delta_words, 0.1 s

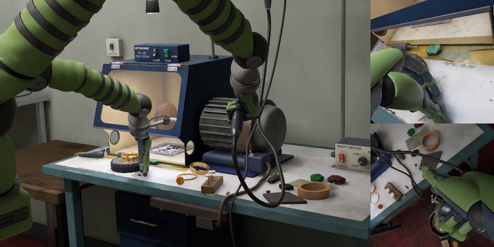R 64 295 1448, -65 53 54, 73 64 25, 0, tips 73 113 91, 22 34 57, 5 35 55. L -155 548 1940, -2 100 -5, 12 -5 -99, 34, tips 14 -17 146, 23 -65 144, 6 -66 144. Camera 565, -1 20 98, 100 4 0

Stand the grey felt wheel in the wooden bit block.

R near 1 tipaway 0t501499500i500508499m500502499 L right 0 close 1t501499500i500501500m500501500
